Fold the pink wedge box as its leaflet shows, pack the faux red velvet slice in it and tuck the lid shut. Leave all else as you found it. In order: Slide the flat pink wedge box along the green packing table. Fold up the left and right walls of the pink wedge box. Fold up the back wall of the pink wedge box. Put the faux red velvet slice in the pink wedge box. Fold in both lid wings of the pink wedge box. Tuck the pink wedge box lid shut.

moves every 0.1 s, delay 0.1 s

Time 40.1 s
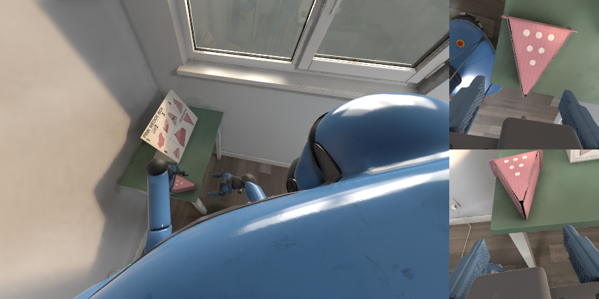C560 R479711315419558510513500599093e551648238 L434696314501600508512492599094e444654232

hold
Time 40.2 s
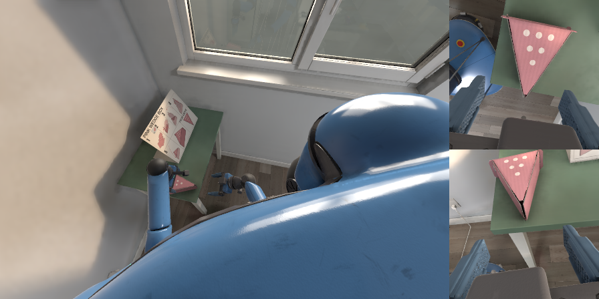C560 R479711315419558510513500599093e551648238 L434696314501600508512492599094e444654232

done
